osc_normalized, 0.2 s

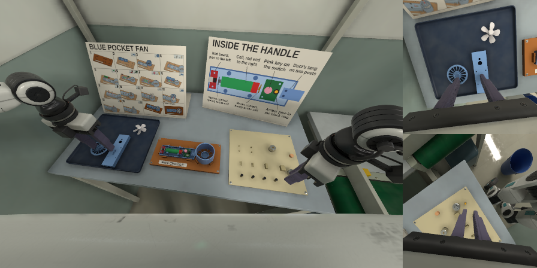R 276 -293 59, 0 1 -100, -65 76 1, 20. L 399 382 45, 0 0 -100, -15 -99 0, 62. Base. Head 0 55. Camera 142 0 494, 57 0 -82, 0 -100 0

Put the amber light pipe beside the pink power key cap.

[-0.041, -0.127, -0.055, 0.002, -0.001, -0.062, 0.69, 0.000, 0.000, 0.000, 0.000, 0.000, 0.000, 0.03, 0.000, 0.000, 0.000, 0.000, 0.000]
